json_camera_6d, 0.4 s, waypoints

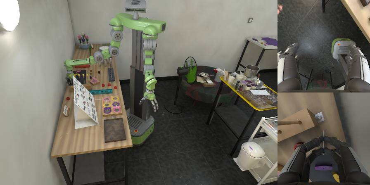R -722 -81 1934, -5 84 54, -99 -13 11, 0, tips 18 -6 147, 18 7 146, -18 7 146, -18 -7 146. L 85 116 1517, -3 81 58, -81 -36 46, 126, tips 18 74 147, 18 -74 147, -18 -74 147, -18 74 147. Base. Camera 1122, 4 -81 -58
{"right": {"position": [-0.722, -0.081, 1.934], "rotation": [-0.163, 0.525, -0.835, -0.985, -0.128, 0.113], "gripper": 0.000, "thumb": [0.018, -0.006, 0.147], "index": [0.018, 0.007, 0.146], "middle": [-0.018, 0.007, 0.146], "ring": [-0.018, -0.007, 0.146]}, "left": {"position": [0.085, 0.116, 1.517], "rotation": [-0.588, 0.455, -0.669, -0.808, -0.365, 0.463], "gripper": 0.126, "thumb": [0.018, 0.074, 0.147], "index": [0.018, -0.074, 0.147], "middle": [-0.018, -0.074, 0.147], "ring": [-0.018, 0.074, 0.147]}, "base": [0.000, 0.000, 0.000]}

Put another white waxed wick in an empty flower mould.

{"right": {"position": [-0.704, -0.139, 1.987], "rotation": [-0.271, 0.455, -0.848, -0.960, -0.192, 0.204], "gripper": 0.000, "thumb": [0.018, -0.003, 0.145], "index": [0.018, 0.004, 0.145], "middle": [-0.018, 0.003, 0.145], "ring": [-0.018, -0.004, 0.145]}, "left": {"position": [0.085, 0.116, 1.517], "rotation": [-0.588, 0.455, -0.669, -0.808, -0.365, 0.463], "gripper": 0.126, "thumb": [0.018, 0.074, 0.147], "index": [0.018, -0.074, 0.147], "middle": [-0.018, -0.074, 0.147], "ring": [-0.018, 0.074, 0.147]}, "base": [0.000, 0.000, 0.000]}
